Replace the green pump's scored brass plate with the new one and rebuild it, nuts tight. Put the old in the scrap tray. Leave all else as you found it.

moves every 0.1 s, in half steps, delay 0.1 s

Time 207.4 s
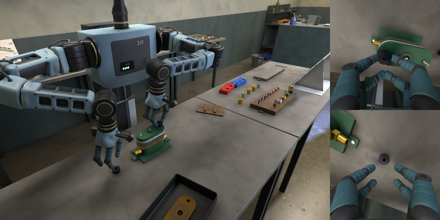C528 R452620383489599502481500402037t519473631i519527631m481527631r481473631e385544374 L491607425493599508426500433021t518518630i519481630m481495626r481505626e552552472

L520496510500642500500
L521496506500642500500
L520496502500642500500
L520496496500642500500
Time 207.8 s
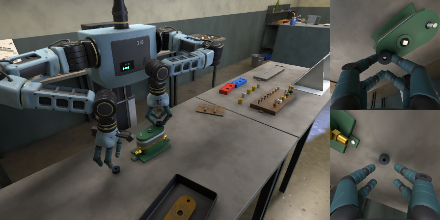C528 R452620383489599502481500402037t519473631i519527631m481527631r481473631e385544374 L495607426501599511401500511021t518518630i519481630m481495626r481505626e552550471

L519496493500642500500
L516496488500642500500
L513496485500642500500
L509496484499642502500
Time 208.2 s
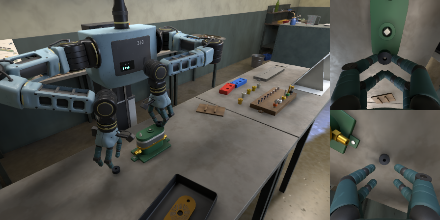C528 R452620383489599502481500402037t519473631i519527631m481527631r481473631e385544374 L498607424510599507442500582021t518518630i519481630m481495626r481505626e551547470

L505496483499636502500
L502496488499596502500
L502496494500552500500
Lt499472486i500541472
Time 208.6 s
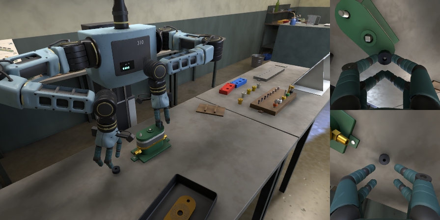C528 R452620383489599502481500402037t519473631i519527631m481527631r481473631e385544374 L499607422512599500500500600021t519518630i519481630m481495626r481505626e551545470

hold
hold
R499514502 Lt499478490i500534481m500521486r500479486
R499528504 Lt500492498i500513496m500508496r500492496
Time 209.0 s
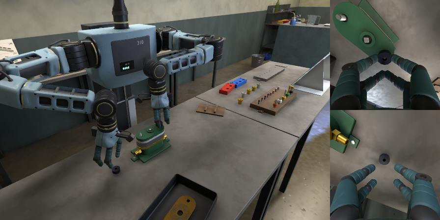C528 R452620383489599502481500402037t519473631i519527631m481527631r481473631e385544374 L499607422512599500502500600021t519518630i519481630m481495626r481505626e551545470

R499542504 Lt500501500i500499500m500499500r500501500
R501546504 L499498502t500503500i500497500m500497500r500503500
R501542504 Lt500504500i500495500m500495500r500505500
R499534504 L499496502t499509500i500491500m500485503r500514503
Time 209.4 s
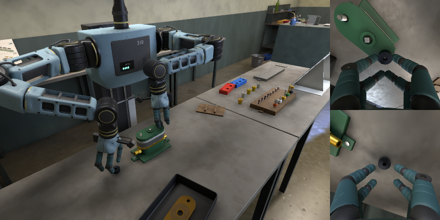C528 R452627383489599502481500402037t519473631i519527631m481527631r481473631e387545373 L499607421512599500503500600027t519521630i519479631m481493627r481508626e551545470

R499520504 L499476504t499510500i500494500m500483504r500516504
R499510502t500506500i500494500m500493500r500506500 L500454506500498500500t499504501m500485504r500515504
Rt500504499i500496499m500496499r500504499 L507434512499488502500m500490502r500510502
Rt500510497i500485496m500485496r500515496 L518428522499472504500t500504500i500494500m500489501r500512501
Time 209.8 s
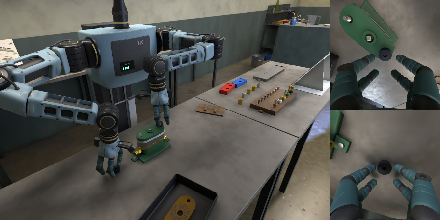C528 R452631383489599502481500402031t519477631i519523631m481523631r481476631e388546372 L499601422511599500501500600040t518529631i519472631m481476631r481524630e552542471

Rt500505500i500495500m500494500r500505500 L535436542498440506500t500514500i500485500m500481500r500519501
Ri500497501r500503501 L555452561498412508500
Rt500498501i500503501m500498502r500501502 L567468575497392510500m500488500
Rt500505498i500491497m500493498r500507498 L572476580495386511500
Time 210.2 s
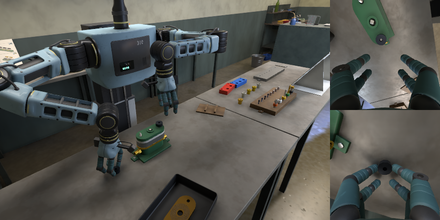C528 R452631383489599502481500402026t519479631i519521631m481517631r481482631e388546372 L507592430506600502458501591066t518542631i519459631m481459631r481541631e560540481

Rt500513494i500477490m500480491r500520491 L565482576493394508500
Rt500522490i500467483m500471483r500530483 L554486564494410506500
Ri500467483 L533490543497442503500
Rt500522491i500466482m500480488r500520488 L516496522499470502500
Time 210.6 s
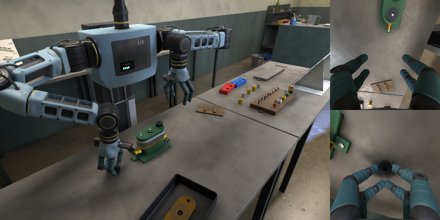C528 R452631383489599502481500402021t519482629i519519630m481505626r481495626e388546372 L517589441501600499417501556069t518542631i519458631m481457631r481542631e567540498

R499500502
L499500502
hold
R499494502
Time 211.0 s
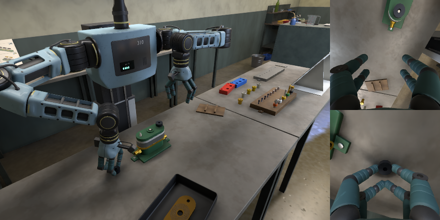C528 R452631383489599502481500402021t519482630i519519630m481505627r481495626e388546372 L517589442500600500414500552069t518542631i519458631m481457631r481542631e567540499

R499474502
R499450502
R499424502
R501410504500498500500
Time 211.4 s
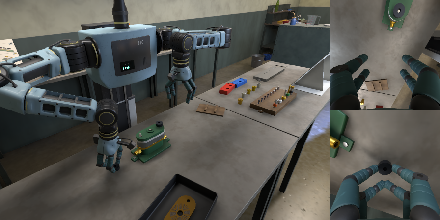C528 R452626383490599502481500402021t519482630i519519630m481505627r481495626e387546373 L517589442501600500415500552069t518542631i519458631m481457631r481542631e567540499

R505402506500490500500
R510402509500476500500e500474500 Le499500502
R524408518500446500500
R537418528499418502500
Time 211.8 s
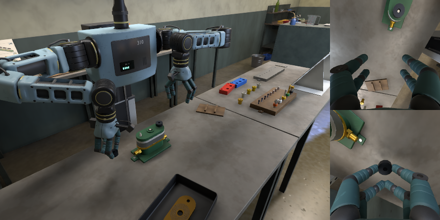C528 R453607384490599501494500400021t519482630i519519630m481505627r481495626e384541374 L517589442501600500415500552069t518542631i519458631m481457631r481542631e567540499

R550438536499390502500
R555458540499376502500e573472472
R559476541500368500500e572472476
R558488543500366500500e569474479
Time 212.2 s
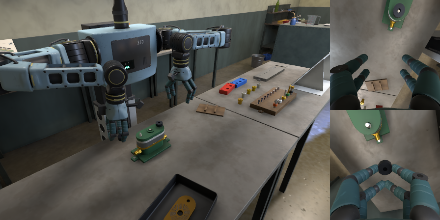C528 R462599390491599493559500420021t519482630i519519630m481505627r481495626e395536369 L517589442501600500415500552069t518542631i519458631m481457631r481542631e567540499

R558494543500366500500e568480483
R556498542500364500500e563488486
R557500540500364500500e561488491
R555504540500370500500
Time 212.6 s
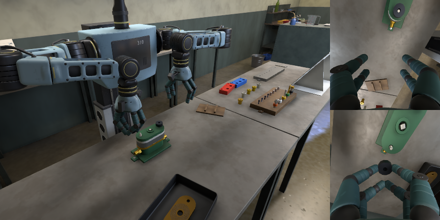C528 R473598397499599488599500488021t519482630i519519630m481505627r481495626e407533367 L517589442501600500415501552069t518542631i519458631m481457631r481542631e567540499

R545516532500396500500
R530526524502428501500
R515524513502462499500
R505512506501484498500
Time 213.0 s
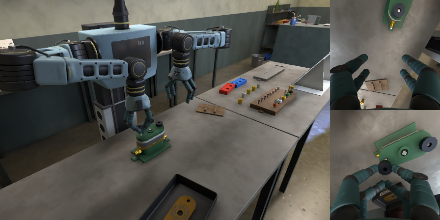C528 R479602401504599490593501537021t519482630i519519630m481505627r481495626e414534366 L517589442500600500415500552069t518542631i519458631m481457631r481542631e567540499

hold
hold
hold
R498506501
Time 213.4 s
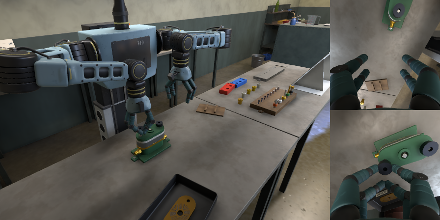C528 R479602401505599490592500539021t519482630i519519630m481505627r481495626e413534366 L517589442501600500415500552069t518542631i519458631m481457631r481542631e567540499

R496514501502500501500
R496520501
R498520499
R498514501
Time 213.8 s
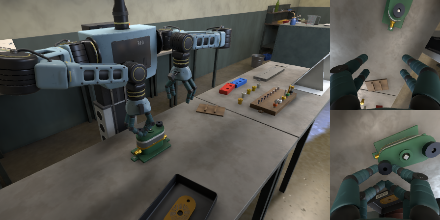C528 R479605401505599490592500539021t519482630i519519630m481505627r481495626e413535366 L517589442500600500415500552069t518542631i519458631m481457631r481542631e567540499

hold
R498502501
hold
hold
R492502500499548502500
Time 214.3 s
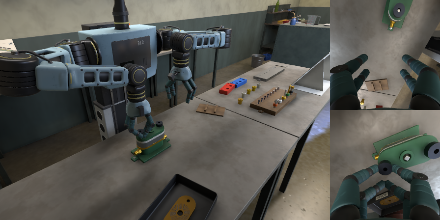C528 R479606401505599491592499539021t519482630i519519630m481505627r481495626e413536366 L517589442500600500415500552069t518542631i519458631m481457631r481542631e567540499

R485502500499596502500
R479502502499632502500e515500500
R478502504498644501500e513498500
R479502508498646501500e509500499
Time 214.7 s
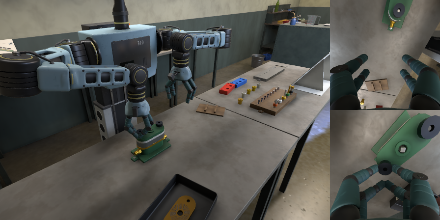C528 R476606401497599490597500476021t518482630i519519630m481505627r481495626e415536366 L517589442501600500415500552069t518542631i519458631m481457631r481542631e567540499

R479502513499646502500e506504500
R483502516499646502500
R486502519499646502500
R489500522499648502500
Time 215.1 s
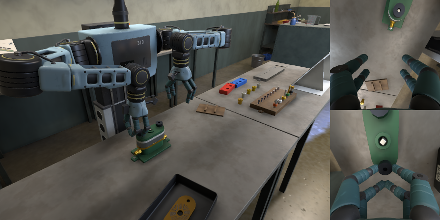C528 R473606403490599495545500411021t518482630i519519630m481505627r481495626e415537366 L517589442500600500415500552069t518542631i519458631m481457631r481542631e567540499

R493502523500648500500
R499502523500648500500e498502501
R504502522499646502500
R507500519501646502500
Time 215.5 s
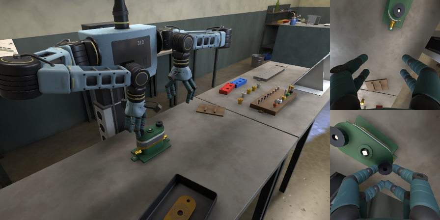C528 R473606407490599504461500408021t519482630i519519630m481505627r481495626e414538366 L517589442500600500415500552069t518542631i519458631m481457631r481542631e567540499

R511500518502646501500
R514500515500646500500
R515502511500646500500e493500502
R517502507500646500500e495498503
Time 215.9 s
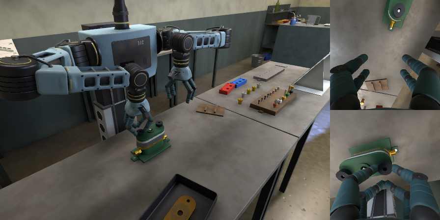C528 R476606409497599510405500470021t519482630i519519630m481505627r481495626e413539366 L517589442500600500415500552069t518542631i519458631m481457631r481542631e567540499

R518500503500646500500e494496500
R518500497502646501500e492504500
R516502495502646501500e498502501
R514502490500646500500e494502498
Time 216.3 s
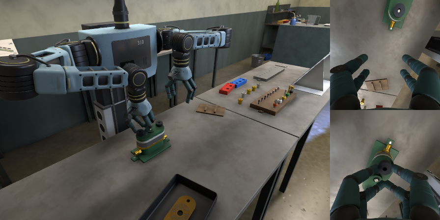C528 R480606409505599510415499553021t518481630i519519630m481505627r481495626e412538366 L517589442500600500415500552069t518543631i519458631m481457631r481542631e567540499

R510500486500646500500
R507500485500646500500
R503502482500646500500e506500502
R499500483500646500500
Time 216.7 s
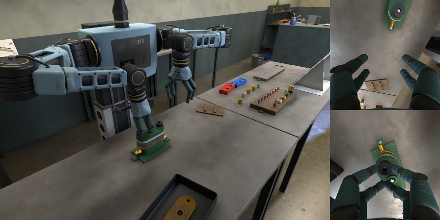C528 R482606406510599502485499599021t518481630i519519630m481505627r481495626e411539366 L517589442500600500415500552069t518543631i519458631m481457631r481542631e567540499

R495500484498640499500t500516494i500473487m500485491r500515491
R495500488498606499500t500506499i500490497m500495498r500505498
R495500494498564499500t500499500i500501500m500501500r500499500
R498500499500522500500t500497500i500503500m500503500r500497500
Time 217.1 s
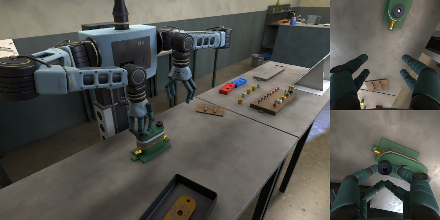C528 R481606403509599495550500586023t518480631i519519631m481506627r481493627e412539366 L517589442501600500415500552069t518543631i519458631m481457631r481542631e567540499

R499502504500490500500t500495500i500505500m500505500r500495500
R501500509500442500500t500493500i500507500m500514502r500487502
R504500516500398500500i500505500m500515503r500486503e494494498
R502498521500368500500t500499500i500502500m500513503r500487503e498494501
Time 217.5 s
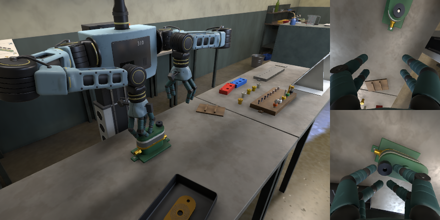C528 R481606404510599497527500596036t518473631i519526631m481516629r481484628e412539366 L517589442500600500415500552069t518543631i519458631m481457631r481542631e567540499

R497500522500358500500m500509502r500492502e499494502
R496500522501356498500r500495501e499500502
R492498520501354498500m500503501r500497501e496500499
R487498517501354498500
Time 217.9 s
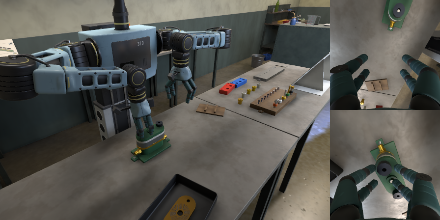C528 R481606408509599506445500584035t518474631i519526631m481524631r481476630e411538366 L517589442500600500415500552069t518543631i519458631m481457631r481542631e567540499

R481500515500354500500t500500501
R480500511500354500500
R481498509500354500500e513496500
R478498504500354500500e511494499
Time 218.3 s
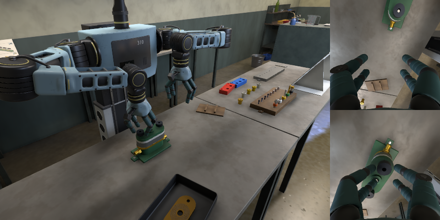C528 R478607410501599511401500512035t518474631i519526631m481525631r481475631e412539366 L517589442501600500415500552069t518543631i519458631m481457631r481542631e567540499

R480498498500354500500e513496500
R479500494500354500500e509496499
R482500490500354500500e511498499
R485498487500356500500e509496499
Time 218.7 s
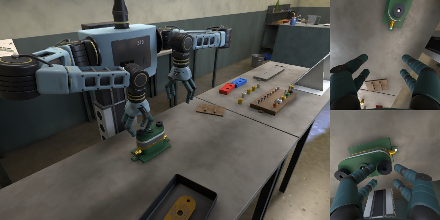C528 R474607408492599508427500432035t518474631i519526631m481525631r481475631e414538366 L517589442501600500415500552069t518543631i519458631m481457631r481542631e567540499

R488498484500356500500e510496501
R493500481502354501500e510496501
R498500480502354501500e508496500
R503500482500354500500e508494500
